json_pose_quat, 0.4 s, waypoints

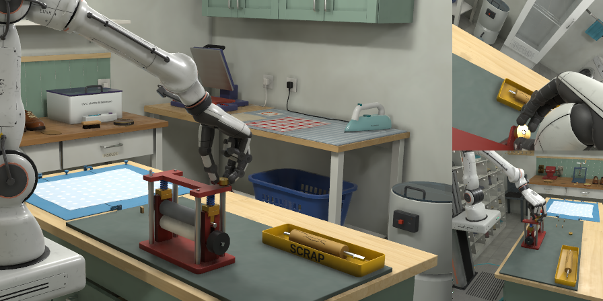R 572 -110 238, 0 0 -100, 98 -21 0, 19, tips 22 47 176, 34 86 178, 9 87 177, -14 60 79, -31 60 72. Base. Camera -561 -1324 660, 67 71 -21, 73 -68 1
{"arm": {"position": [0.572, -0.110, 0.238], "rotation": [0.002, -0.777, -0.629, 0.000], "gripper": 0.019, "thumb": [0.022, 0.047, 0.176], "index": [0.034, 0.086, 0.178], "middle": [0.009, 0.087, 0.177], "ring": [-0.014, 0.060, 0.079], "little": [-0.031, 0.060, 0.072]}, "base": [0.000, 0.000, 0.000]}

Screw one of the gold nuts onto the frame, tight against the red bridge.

{"arm": {"position": [0.573, -0.109, 0.239], "rotation": [0.001, -0.861, -0.508, -0.001], "gripper": 0.004, "thumb": [0.025, 0.083, 0.162], "index": [0.031, 0.067, 0.171], "middle": [0.008, 0.071, 0.170], "ring": [-0.014, 0.061, 0.079]}}
